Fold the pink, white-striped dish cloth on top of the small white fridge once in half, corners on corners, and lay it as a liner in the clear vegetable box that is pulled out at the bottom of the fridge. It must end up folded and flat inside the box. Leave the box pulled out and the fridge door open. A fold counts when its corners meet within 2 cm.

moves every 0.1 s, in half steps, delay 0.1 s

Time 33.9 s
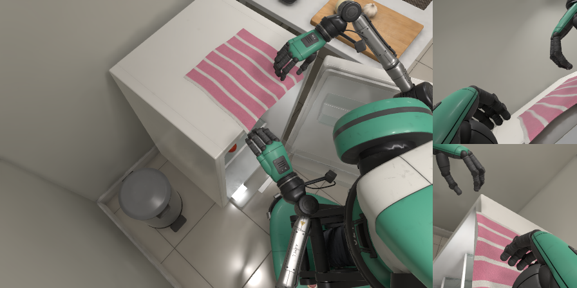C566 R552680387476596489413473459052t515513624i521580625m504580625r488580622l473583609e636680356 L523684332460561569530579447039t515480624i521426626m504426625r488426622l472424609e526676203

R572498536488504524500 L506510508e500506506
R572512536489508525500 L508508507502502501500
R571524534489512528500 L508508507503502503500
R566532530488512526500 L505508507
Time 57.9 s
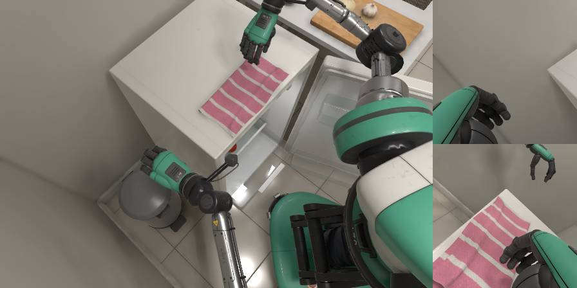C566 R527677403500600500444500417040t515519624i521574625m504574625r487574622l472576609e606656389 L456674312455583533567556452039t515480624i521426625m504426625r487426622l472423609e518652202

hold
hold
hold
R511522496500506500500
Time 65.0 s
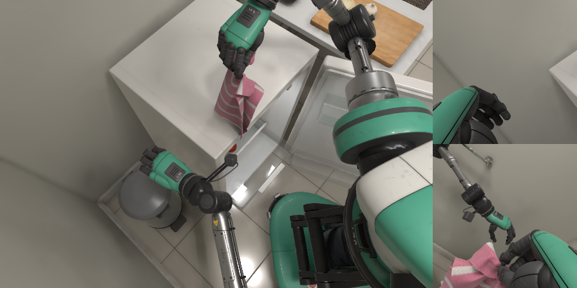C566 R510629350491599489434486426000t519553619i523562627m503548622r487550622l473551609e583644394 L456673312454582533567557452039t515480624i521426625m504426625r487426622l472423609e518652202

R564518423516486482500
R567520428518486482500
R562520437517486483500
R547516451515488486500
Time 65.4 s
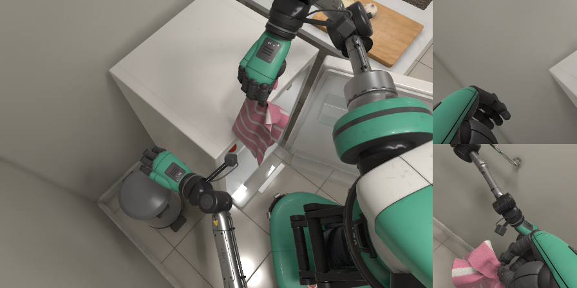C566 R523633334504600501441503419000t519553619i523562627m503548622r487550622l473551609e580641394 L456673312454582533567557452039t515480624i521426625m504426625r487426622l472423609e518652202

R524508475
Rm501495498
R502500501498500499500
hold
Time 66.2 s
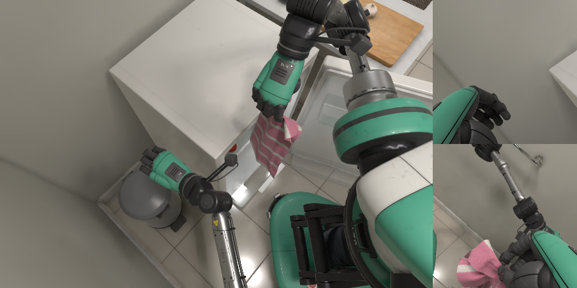C566 R530635328510599507446512417000t518554619i523562627m504546621r487550622l473551609e578639394 L456673312454582533567557452039t515480624i521426625m504426625r487426622l472423609e518652202

hold
hold
hold
hold
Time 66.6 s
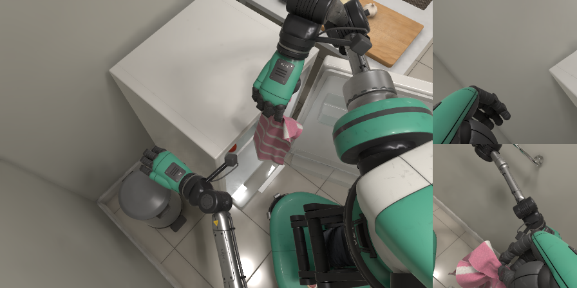C566 R530635328510599507446512417000t518554619i523562627m504546621r487549622l473551609e578639394 L456673312454582533567557452039t515480624i521426625m504426625r487426622l472423609e518652202

hold
hold
hold
hold
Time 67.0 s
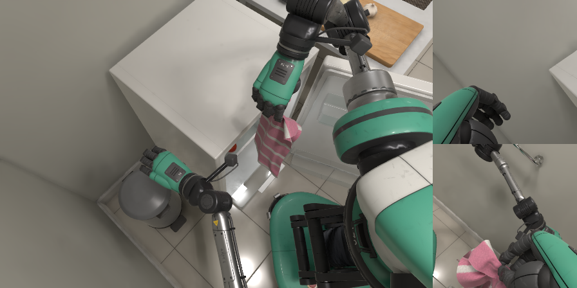C566 R530635328510599507446512417000t518554619i523562627m504546621r487549622l473551609e578639394 L456673312454582533567557452039t515480624i521426625m504426625r487426622l472423609e518652202

hold
hold
hold
hold
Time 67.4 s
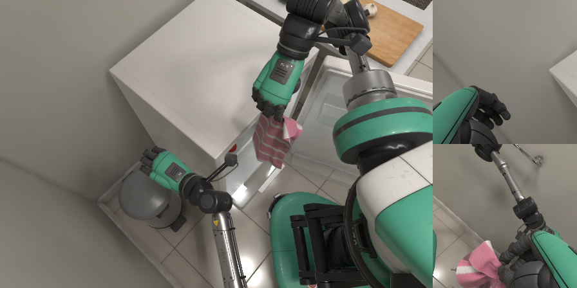C566 R530635328510599507446512417000t518554619i523562627m504546621r487549622l473551609e578639394 L456673312454582533567557452039t515480624i521426625m504426625r487426622l472423609e518652202

hold
hold
hold
hold
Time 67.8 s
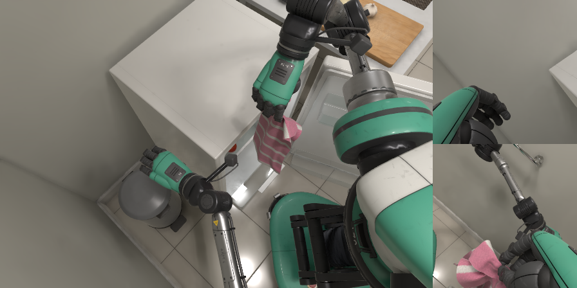C566 R530635328510599507446512417000t518554619i523562627m504546621r487549622l473551609e578639394 L456673312454582533567557452039t515480624i521426625m504426625r487426622l472423609e518652202

hold
hold
hold
hold
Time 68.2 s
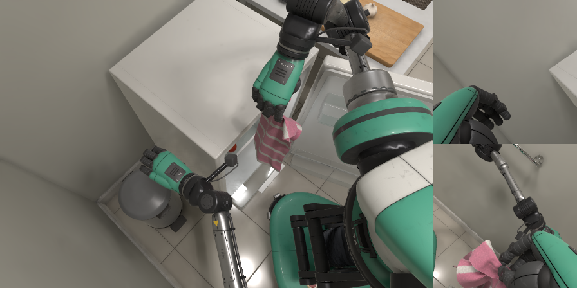C566 R530635328510599507446512417000t518554619i523562627m504546621r487549622l473551609e578639394 L456673312454582533567557452039t515480624i521426625m504426625r487426622l472423609e518652202

hold
hold
hold
hold
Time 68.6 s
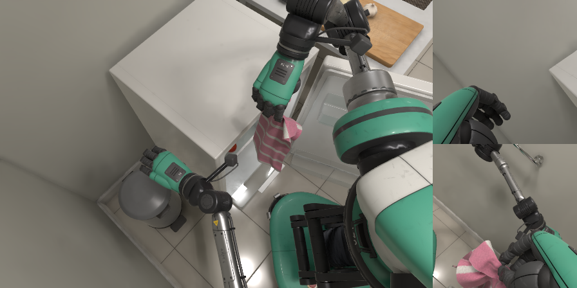C566 R530635328510599507446512417000t518554619i523562627m504546621r487549622l473551609e578639394 L456673312454582533567557452039t515480624i521426625m504426625r487426622l472423609e518652202

hold
R480466514502498504500 L503498500
R460436531502496510500 L507496501500502500500
R440442546501496508500 L509496502
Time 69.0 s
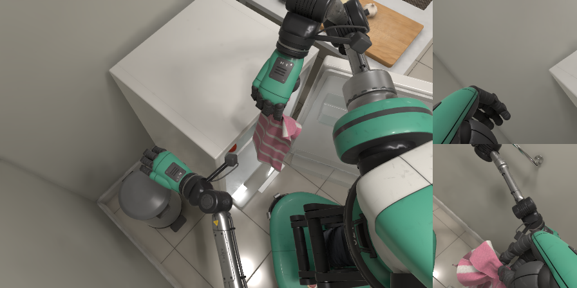C566 R528632329509599508446511417000t518554619i523562627m504546621r487549622l473551609e576638393 L456673312454582533567557452039t515480624i521426625m504426625r487426622l472423609e518652202

R426464555502496504500 L513496503500504500500
R417482563502494501500 L529498506502508501500
R413492565e464482490 L548500509503510503500
R411500561502496501500e458486488 L569504512505514507500e504516480
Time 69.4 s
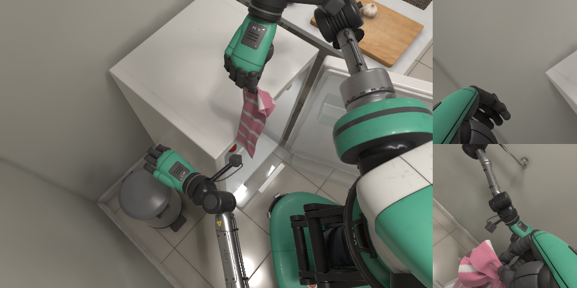C566 R513623341505600508449509415000t518554619i523562627m504546621r487549622l473551609e569631391 L460673313455582535565557450039t515480624i521426625m504426625r487426622l472423609e518652200

R409504551503494500500 L586504513508518509500e508524478
R407504528503494500500 L595508515509518508500e511534478
R407504504502492501500 L595512513509518508500e511538484
R406504480500490503500 L592520510509518508500e514542483
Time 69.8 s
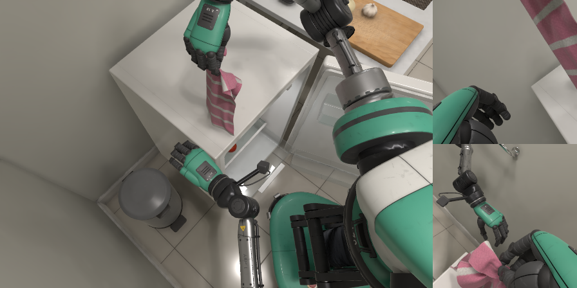C566 R493623351505599509453510413000t518554619i523562627m504546621r487549622l473551609e559627388 L477673316455577545555563446039t515480624i521426625m504426625r487426622l472423609e520658196

R406502462500490503500 L587522509509516508500e517546486
R408504448500490503500 L589524507509516508500e520548488
R412508440500490503500 L585526505510514506500e523550488
R417514440502490501500 L575524504510512506500e522546490
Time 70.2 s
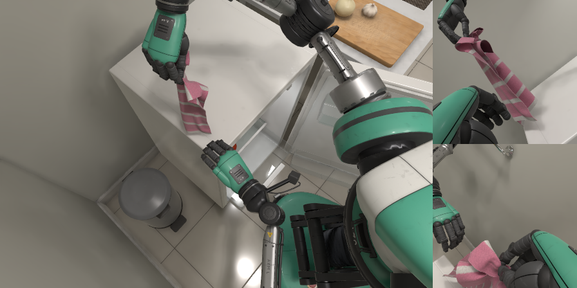C566 R473623344504600508459509409000t518554619i523562627m504546621r487549622l473551609e544620378 L496678318456571555544570444039t515480624i521426625m504426625r487426622l472423609e524668193

R426522442502490501500e446482440 L563520504509510505500
R440536454502492501500 L536514501503508503500
R452546467503494500500
R467564477506496500500e483508486 L502500501500500500500
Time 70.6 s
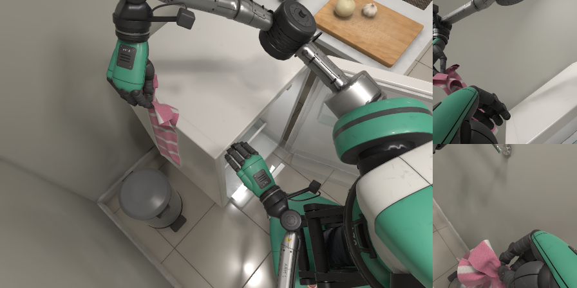C566 R457628332504599509466510407000t518554619i523562627m504546621r487549622l473551609e532617366 L509682319458566562537575445039t515480624i521426625m504426625r487426622l472423609e528676191

R480578483507498498500e497514503
R491588489507500498500 L500498500
R500596494508500499500
R507598501510500498500e512518523
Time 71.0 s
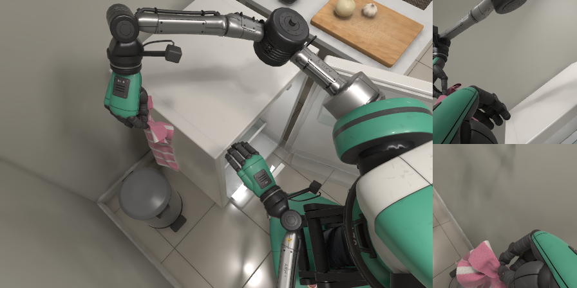C566 R452644328505599514468515406000t518554619i523562627m504546621r487549622l473551609e530620365 L510682319458566562537575445039t515480624i521426625m504426625r487426622l472423609e528676191

R512594505510502498500e516508521
R516582511511502496500e516506519
R521574518512504495500
R526558525515506495500
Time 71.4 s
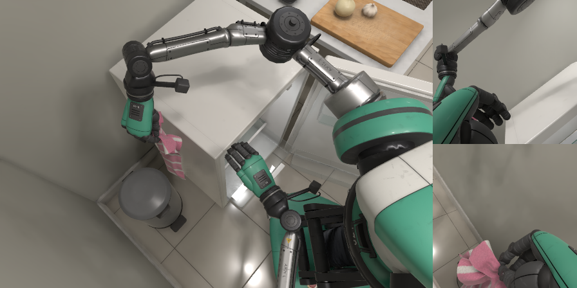C566 R454665329508597522468524408000t518554618i523562627m504546621r487549622l473551609e533623369 L509682319458566562537575445039t515480624i521426625m504426625r487426622l472423609e527676191

R532552533519508493500
R537540540521508491500
R540530542516508493500
R543520545510510495500
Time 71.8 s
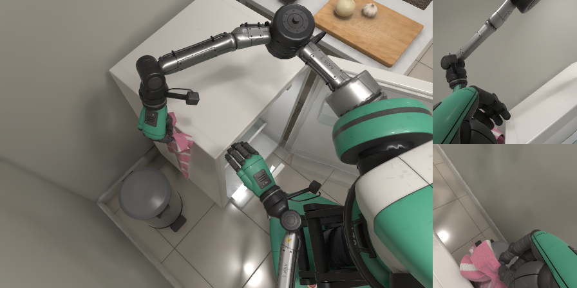C566 R461677337514593534464537414000t518555618i523563627m504546622r487549622l473551609e537625374 L509682319458566562537575445039t515480624i521426625m504426625r487426622l472423609e527676191

R545512549505510497500
R546508550503508497500
R548502552501508498500
R546500550501508498500
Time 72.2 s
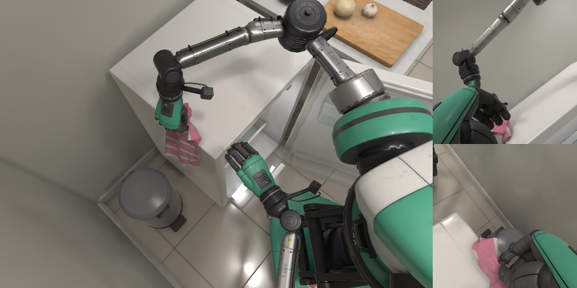C566 R470680348519590538460543419000t518555618i523563627m504546622r487549622l473551609e546627381 L509682319458566562537575445039t515480624i521426625m504426625r487426622l472423609e527676191

R543496548501508498500
R539498541501506498500
R530498533500506500500
R516498519
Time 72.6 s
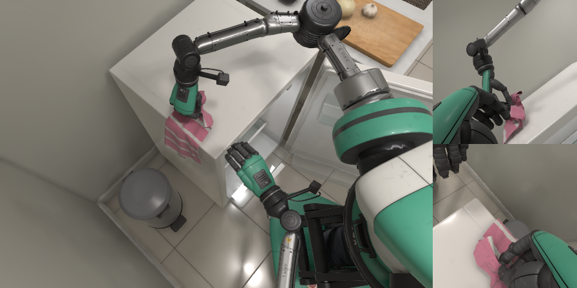C566 R480680358521590538455543422000t518555618i523563627m504546622r487549622l473551609e556631387 L509682319458566562537575445039t515480624i521426625m504426625r487426622l472423609e527676191

hold
R500500500501500498500
hold
hold
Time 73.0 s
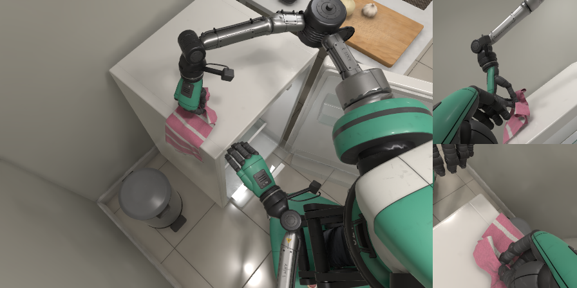C566 R482680361522590537454543423000t518555618i523563627m504546622r487549622l473551609e559632389 L509682319458566562537575445039t515480624i521426625m504426625r487426622l472423609e527676191

hold
hold
hold
hold
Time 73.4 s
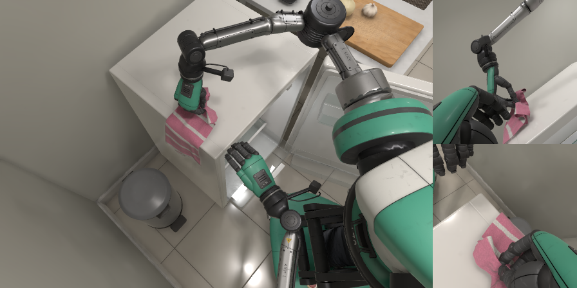C566 R482680361522590538454544423000t518555618i523563627m504546622r487549622l473551609e558632388 L509682319458566562537575445039t515480624i521426625m504426625r487426622l472423609e527676191

hold
hold
hold
hold
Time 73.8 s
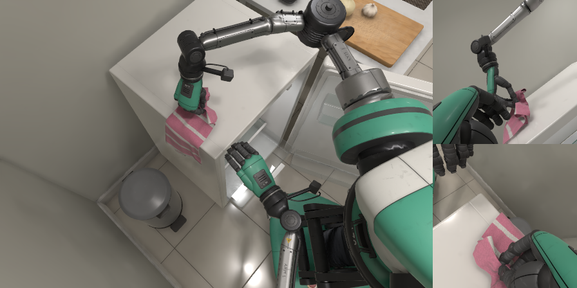C566 R482680361522590538454544423000t518555618i523563627m504546622r487549622l473551609e558632388 L509682319458566562537575445039t515480624i521426625m504426625r487426622l472423609e527676191

hold
hold
hold
hold
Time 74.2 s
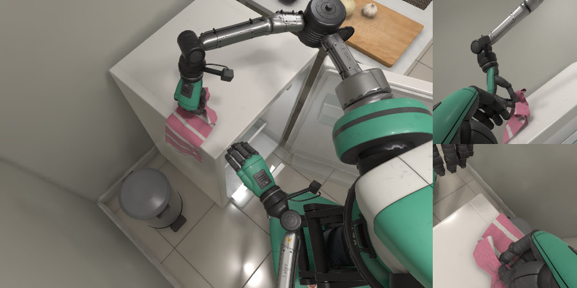C566 R482680361522590538454544423000t518555618i523563627m504546622r487549622l473551609e558632388 L509682319458566562537575445039t515480624i521426625m504426625r487426622l472423609e527676191

hold
hold
R514496512
R526494525500502500500
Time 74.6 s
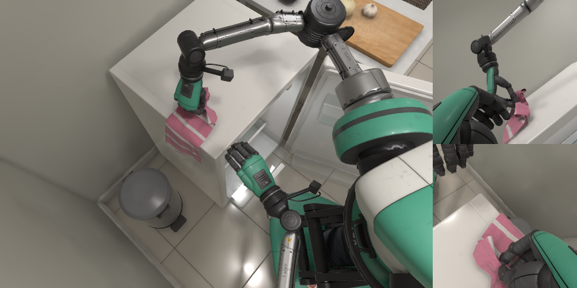C566 R482680361522590538454544423000t518555618i523563627m504546622r487549622l473551609e558632388 L509682319458566562537575445039t515480624i521426625m504426625r487426622l472423609e527676191

R535494533500504500500
R538494533500504500500
R540494537500504500500
R541496538498504499500
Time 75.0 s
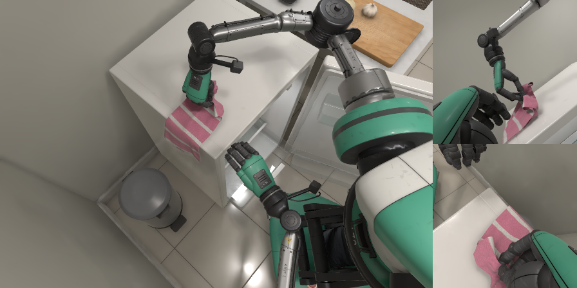C566 R488679367523590537452543424000t518555618i523563627m504546622r487549622l473551609e566636391 L509682319458566562537575445039t515480624i521426625m504426625r487426622l472423609e527676191

R544496541500504500500
R547494543501504498500
R551494549501506498500
R553496548500506497500e547530503
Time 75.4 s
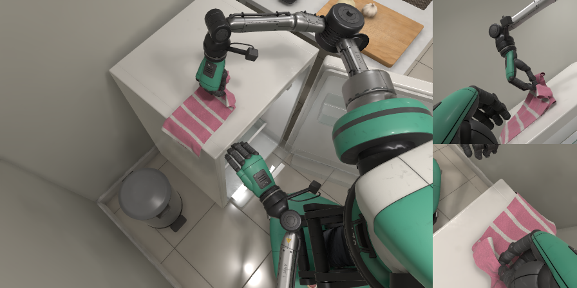C566 R498678376524590536450543425000t518555618i523563627m504546622r487549622l473551609e575644393 L509682319458566562537575445039t515480624i521426625m504426625r487426622l472423609e527676191

R552496547500506500500
R550498546500504500500
R546502545501504498500
R545504543501504498500
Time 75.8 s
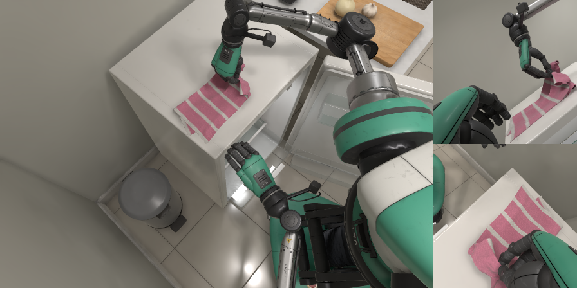C566 R509677387525590535447543427000t518555618i523563627m504546622r487549622l473551609e585651393 L509682319458566562537575445039t515480624i521426625m504426625r487426622l472423609e528675191

R544506541501504498500
R543506539500504500500
R537506534500504500500
R529504528
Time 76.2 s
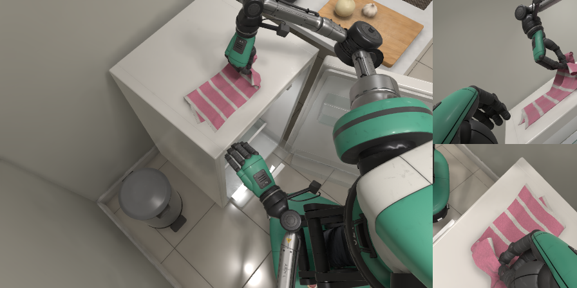C566 R519679396526590534445543429000t518555618i523563627m504546622r487549622l473551609e592657392 L509682319458566562537575445039t515480624i521426625m504426625r487426622l472423609e528675191

R517502514
R505500504
hold
hold
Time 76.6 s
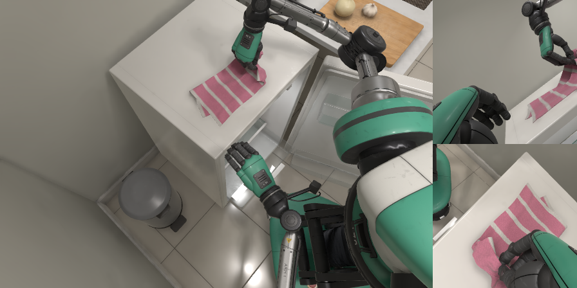C566 R523679400526590534444543430000t518555618i523563627m504546622r487549622l473551609e595659391 L509682319458566562537575445039t515480624i521426625m504426625r487426622l472423609e528675191

R498510496495502503500e508498499
R495520493488502508500
R495524493484500513500
R497522495483500514500
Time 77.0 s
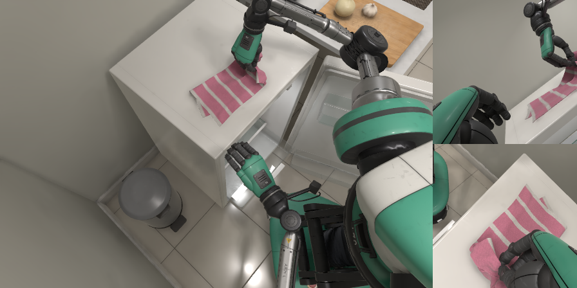C566 R522682399525592530442539428000t518555618i523563627m504546622r487549622l473551609e597660391 L509682319458566562537575445039t515480624i521426625m504426625r487426622l472423609e528676191

R503520500481500516500
R507516504481500516500
R509516508481500516500
R509514511481500516500
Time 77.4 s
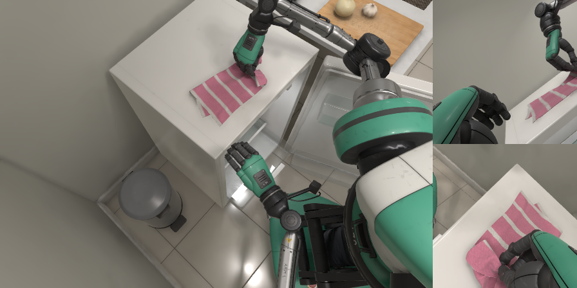C566 R522686398514598517439522424000t518555618i523563627m504546622r487549622l473551609e601665388 L509682319458566562537575445039t515480624i521426625m504426625r487426622l472423609e528676191

R509512511483500514500
R509510508487500512500
R506506505491500508500
hold
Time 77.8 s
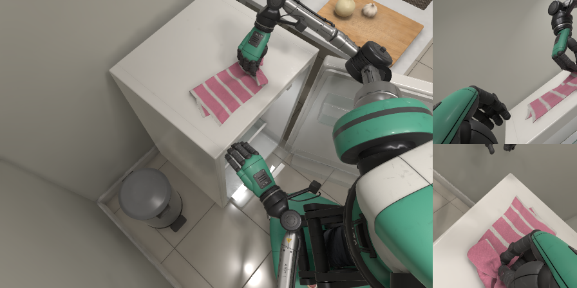C566 R523689400503600505438506422000t518555618i523563627m504546622r487549622l473551609e604670386 L509682319458566562537575445039t515480624i521426625m504426625r487426622l472423609e528676191

R500500500
hold
hold
hold
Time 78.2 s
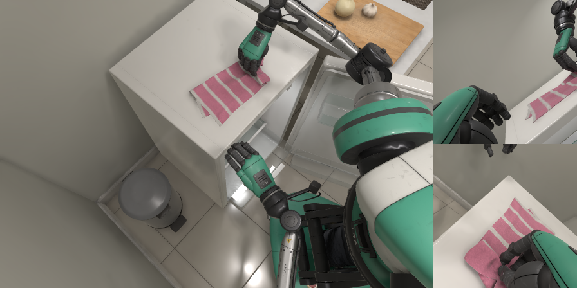C566 R524689400502600503438504422000t518555618i523563627m504546622r487549622l473551609e604670385 L509682319458566562537575445039t515480624i521426625m504426625r487426622l472423609e528676191

R502504501499500502500
R503510503497500503500
R505512504495500503500
R505512504495500503500t503525483i496470487
R505510504t501512493i497480492m501504501r500507501l498506501
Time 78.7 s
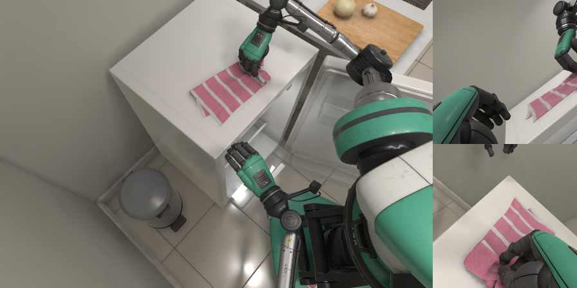C566 R524691400500600501438501422000t518555618i523563627m504546622r487549622l473551609e604671385 L509682319458566562537575445039t515480624i521426625m504426625r487426622l472423609e528676191

R505508507499500502500t498484504i498499498m500515503r500519501l498518502
R505508507t497464506i498513499m500528504r500522501l499522501
R505508507t496458507i498514499m500527504r500521499l501520499
R505506507t497464502i499516499m501523501
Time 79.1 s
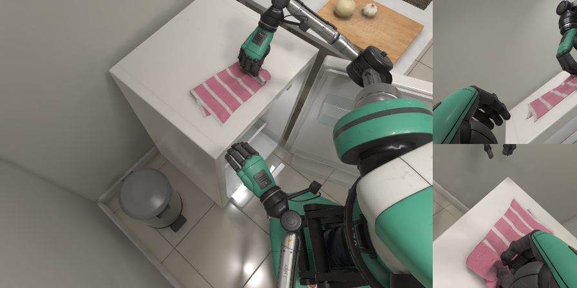C566 R525691401499600499438498422005t517542621i522565625m504560624r487566623l471568611e605672384 L509682319458566562537575446039t515480624i521426625m504426625r487426622l472423609e528676191

R505506507t499473499i499512499m501516499l501506499
R505506507t499479499i499504500
R505506507t500494500m500502500r500499500l501499500
R505504507t502520499i500491500m499493500r500498500
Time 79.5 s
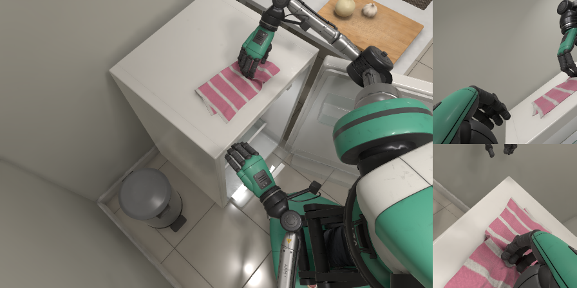C566 R525691402499600500438499422060t514508623i520581625m505584624r487578622l472579609e605672384 L509682319458566562537575446039t515480624i521426625m504426625r487426622l472423609e528676191

R505504507t503539493i500483497m500488499
R505506507t505549485i500477495m500485498
R503504505t504534488i500482496m500488498r500496500l500496500
R505500504t501511497i500491498m500491499r500491500l500492500
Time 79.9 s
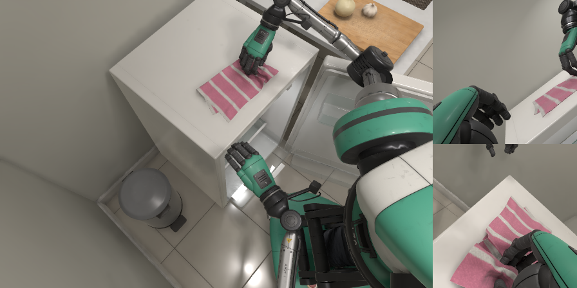C566 R526692403499600499438499422011t517543617i520564622m504573623r487576622l473578609e605672384 L509682319458566562537575445039t515480624i521426625m504426625r487426622l472423609e528676191

R505500504t500498503i500494499m500494500r500490500l500490500
R503500505t499492505i500496500m500498501r500491500l500491500
R503500505t499488507i500498501m500500502r500494500l500494500
Rt499489505i500500501r500496500l500496500
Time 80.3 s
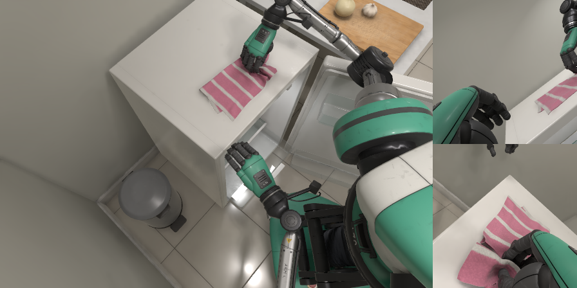C566 R527692404499600499438499422000t517548617i520562623m504564623r487566622l473567609e605672384 L509682319458566562537575445039t515480624i521426625m504426625r487426622l472423609e528676191

Rt499492503m500500501r500497500l500497500
R502502501m500499501r500497500l500497500
Rt499496502
Rt499496502i500501501
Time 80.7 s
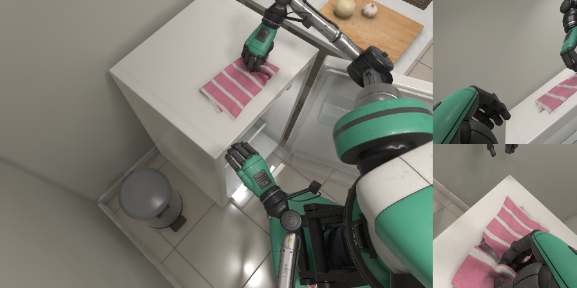C566 R527692405499600499438499422010t516538622i520562624m504564625r487561622l472562609e605672384 L509682319458566562537575445039t515480624i521426625m504426625r487426622l472423609e528676191

hold
Rr500499500l500499500
Rm500499500r500498500l500498500
R500502500t500496501i501501500m500501500r501500500l500501500
R500500500t500490501i501506500m500506500r500508500l499508501
R501496498t500483501i500512500m500511500r500513500l500514500
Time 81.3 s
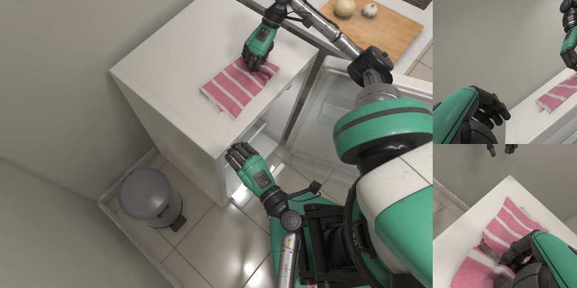C566 R527691404499600499438499422013t515535623i521563625m504564625r488559622l472561609e605672384 L509682319458566562537575445039t515480624i521426625m504426625r487426622l472423609e528676191

R501492498t500483500i500512500m500511500r500516500l501512500
R503480500500502500500t500487500i500508500l501510499
R504464501500504500500t500495500l500506499
R511454499500506500500e509480505
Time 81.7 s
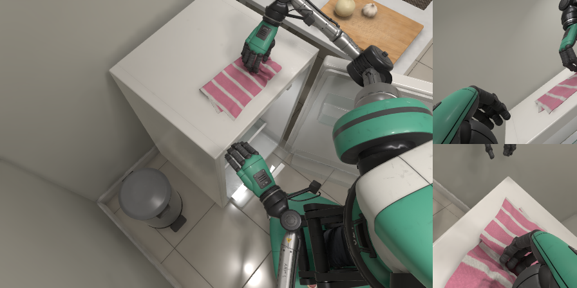C566 R528688405499600499437499422044t515517624i521576625m504576625r488576622l473577609e605672384 L509682319458566562537575445039t515480624i521426625m504426625r487426622l472423609e528676191

R523450498500510500500e524474502
R530452499500514500500e527478499
R531458500500514500500e527482497
R523468501500510500500e521484497
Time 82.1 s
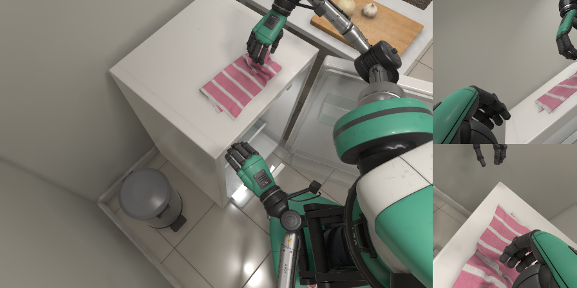C566 R533678404499600500431499428044t515517624i521576625m504576625r488577622l472579609e609668385 L509682319458566562537575445039t515480624i521426625m504426625r487426622l472423609e528676191

R513486500
R503498500
R500500500498500499500
hold
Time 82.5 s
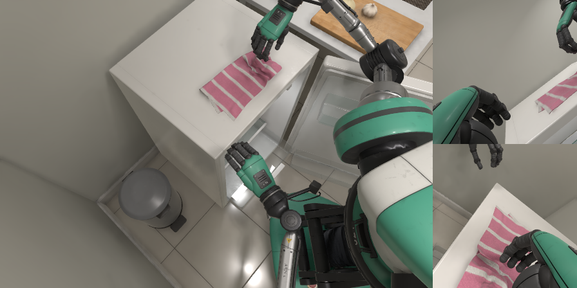C566 R535675404499600500429499430044t515517624i521576625m504576625r488577622l472579609e612666384 L509682319458566562537575445039t515480624i521426625m504426625r487426622l472423609e528675191

R484504489500502500500t500504500i500499500r500498500l500498500
R453512465500504500500t501514498i500494499m500497499
R432518450500506500500t500504500i500499500m500499500
R426524448500506500500t501512498i500494500m500496500
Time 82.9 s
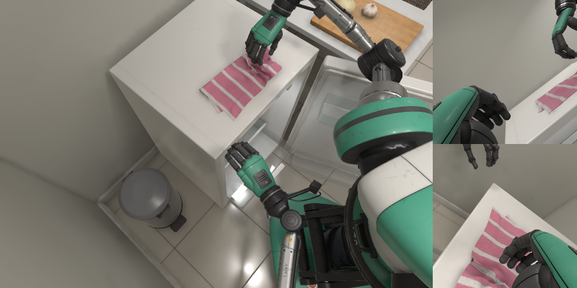C566 R529677400499600499427499432034t516525623i521573625m504575625r488575622l472577609e610666385 L510682319458566562537575445039t515480624i521426625m504426625r487426622l472423609e528675191

R437528454502506501500t499494501i500501501m500499501e488492508
R452532461502506501500t499494501
R464534472
R474532481499504502500
